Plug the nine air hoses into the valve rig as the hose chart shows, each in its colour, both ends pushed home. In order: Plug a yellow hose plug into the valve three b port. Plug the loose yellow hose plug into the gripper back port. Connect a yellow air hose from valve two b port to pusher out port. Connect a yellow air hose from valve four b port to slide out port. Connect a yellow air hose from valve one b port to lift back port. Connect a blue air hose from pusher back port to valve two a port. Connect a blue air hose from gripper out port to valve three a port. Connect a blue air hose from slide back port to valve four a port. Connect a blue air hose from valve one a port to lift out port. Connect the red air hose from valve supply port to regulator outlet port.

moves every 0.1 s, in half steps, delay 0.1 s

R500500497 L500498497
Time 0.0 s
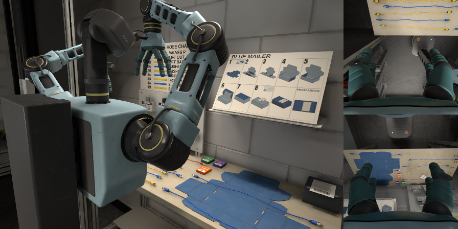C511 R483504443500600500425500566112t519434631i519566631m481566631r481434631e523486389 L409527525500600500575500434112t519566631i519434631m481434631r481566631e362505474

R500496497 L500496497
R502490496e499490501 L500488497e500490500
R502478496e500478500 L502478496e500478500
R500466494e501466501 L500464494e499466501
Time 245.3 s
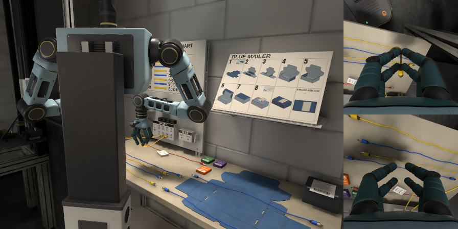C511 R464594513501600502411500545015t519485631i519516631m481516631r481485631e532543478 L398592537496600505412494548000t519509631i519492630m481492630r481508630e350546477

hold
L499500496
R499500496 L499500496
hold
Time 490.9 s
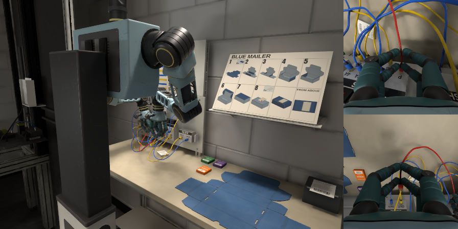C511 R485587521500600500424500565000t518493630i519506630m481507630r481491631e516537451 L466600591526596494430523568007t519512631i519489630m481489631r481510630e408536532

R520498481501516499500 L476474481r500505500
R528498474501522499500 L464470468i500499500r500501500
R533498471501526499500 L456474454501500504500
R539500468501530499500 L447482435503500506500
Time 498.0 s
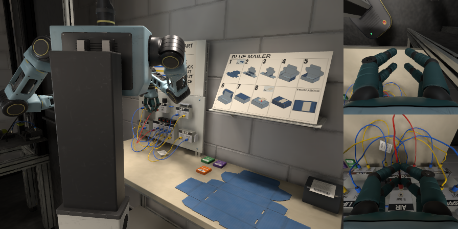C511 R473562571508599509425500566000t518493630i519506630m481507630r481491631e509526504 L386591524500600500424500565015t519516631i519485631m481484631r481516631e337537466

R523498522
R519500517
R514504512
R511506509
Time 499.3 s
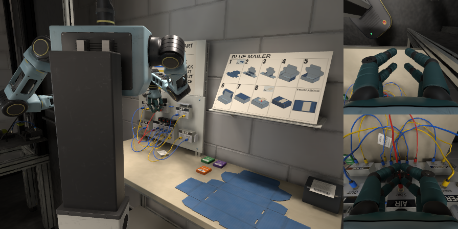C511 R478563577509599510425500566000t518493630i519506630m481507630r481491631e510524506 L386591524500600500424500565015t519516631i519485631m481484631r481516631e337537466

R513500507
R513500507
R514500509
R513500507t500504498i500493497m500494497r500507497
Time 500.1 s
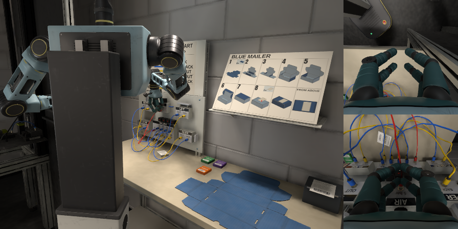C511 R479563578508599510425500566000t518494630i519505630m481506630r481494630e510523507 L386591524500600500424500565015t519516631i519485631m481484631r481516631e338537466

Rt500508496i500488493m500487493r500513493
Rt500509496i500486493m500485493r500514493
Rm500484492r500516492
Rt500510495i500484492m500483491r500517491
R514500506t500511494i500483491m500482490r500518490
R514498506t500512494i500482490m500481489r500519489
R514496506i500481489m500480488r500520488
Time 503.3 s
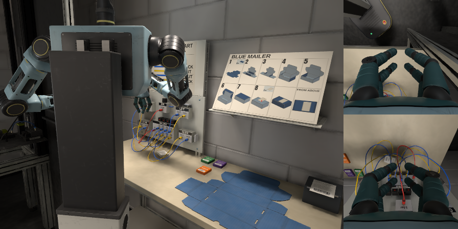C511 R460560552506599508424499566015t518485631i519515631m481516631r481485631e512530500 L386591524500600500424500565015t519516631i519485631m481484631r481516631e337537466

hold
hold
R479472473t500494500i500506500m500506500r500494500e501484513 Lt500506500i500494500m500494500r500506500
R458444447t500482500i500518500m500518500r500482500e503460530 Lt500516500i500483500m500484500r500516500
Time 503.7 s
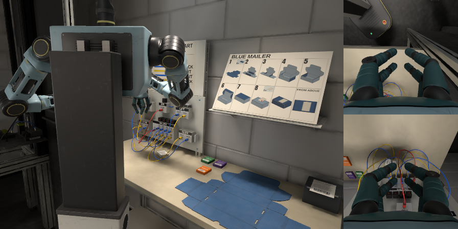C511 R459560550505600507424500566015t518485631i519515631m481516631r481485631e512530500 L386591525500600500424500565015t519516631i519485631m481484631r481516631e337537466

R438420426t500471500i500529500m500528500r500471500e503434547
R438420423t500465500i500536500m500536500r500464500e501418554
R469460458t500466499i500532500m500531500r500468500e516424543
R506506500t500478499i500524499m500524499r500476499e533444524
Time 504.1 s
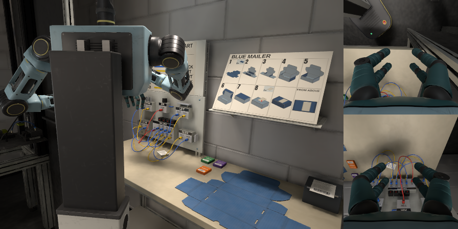C511 R450549540505600508424499565069t518456632i519541632m481541632r481459632e512521507 L386591524500600500424500565045t519531631i519470631m481470631r481530631e337537466

R522524518i500514499m500514499r500486499e532470508
hold
hold
R503500497m500501500
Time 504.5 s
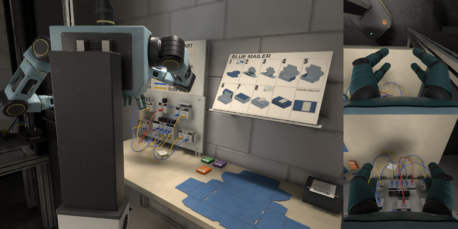C511 R451550541505600507425500566112t518434631i519565631m481565631r481435631e517514510 L386591525500600500424500565048t519532631i519468631m481468631r481532631e337537466

R500498497
hold
hold
hold
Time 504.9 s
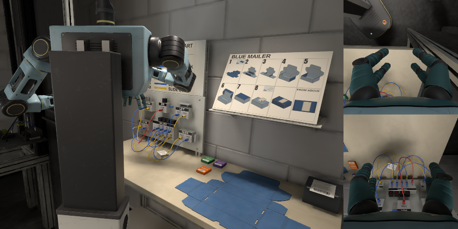C511 R451550540505600506424500566112t518434631i519566631m481566631r481434631e517514510 L386591524500600500424500565048t519532631i519468631m481468631r481532631e337537466

hold
R503498497
hold
hold
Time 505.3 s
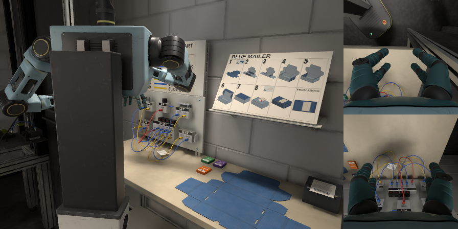C511 R451550541505600506424500566112t518434631i519566631m481566631r481434631e517514510 L386591524500600500424500565048t519532631i519468631m481468631r481532631e337537466

hold
hold
hold
hold
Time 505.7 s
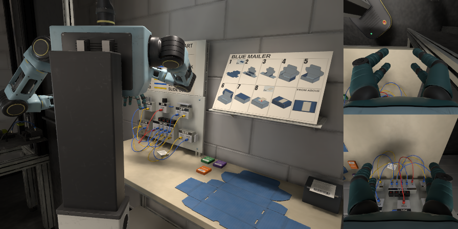C511 R451550541505600506424500566112t518434631i519566631m481566631r481434631e517514510 L386591524500600500424500565048t519532631i519468631m481468631r481532631e337537466

hold
hold
hold
hold
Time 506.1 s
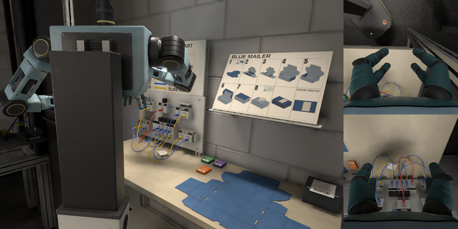C511 R451550541505600506424500566112t518434631i519566631m481566631r481434631e517514510 L386591524500600500424500565048t519532631i519468631m481468631r481532631e337537466

done
